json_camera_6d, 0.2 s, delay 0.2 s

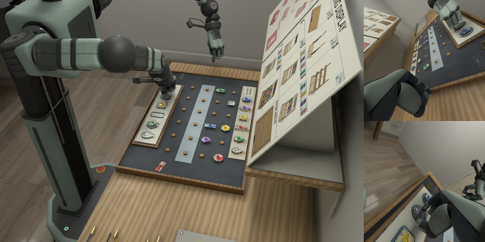R -58 -95 1287, 4 76 65, 22 -64 73, 0, tips 14 31 89, 16 47 90, 5 37 62, -8 34 55. L 129 -248 1391, 3 76 65, -28 -62 73, 0, tips 18 -37 68, 15 -40 104, 5 -37 63, -8 -34 56. Base. Camera 805, -3 -76 -65
{"right": {"position": [-0.058, -0.095, 1.287], "rotation": [-0.975, -0.116, 0.190, 0.219, -0.645, 0.732], "gripper": 0.000, "thumb": [0.014, 0.031, 0.089], "index": [0.016, 0.047, 0.090], "middle": [0.005, 0.037, 0.062], "ring": [-0.008, 0.034, 0.055]}, "left": {"position": [0.129, -0.248, 1.391], "rotation": [-0.960, 0.207, -0.189, -0.278, -0.620, 0.733], "gripper": 0.000, "thumb": [0.018, -0.037, 0.068], "index": [0.015, -0.040, 0.104], "middle": [0.005, -0.037, 0.063], "ring": [-0.008, -0.034, 0.056]}, "base": [0.000, 0.000, 0.000]}

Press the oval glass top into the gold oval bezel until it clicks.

{"right": {"position": [-0.058, -0.080, 1.296], "rotation": [-0.975, -0.118, 0.187, 0.219, -0.640, 0.737], "gripper": 0.000, "thumb": [0.017, 0.046, 0.082], "index": [0.019, 0.032, 0.082], "middle": [0.005, 0.037, 0.057], "ring": [-0.008, 0.034, 0.051]}, "left": {"position": [0.130, -0.248, 1.392], "rotation": [-0.960, 0.206, -0.190, -0.278, -0.621, 0.733], "gripper": 0.000, "thumb": [0.018, -0.038, 0.068], "index": [0.014, -0.040, 0.105], "middle": [0.005, -0.036, 0.063], "ring": [-0.008, -0.034, 0.056]}, "base": [0.000, 0.000, 0.000]}
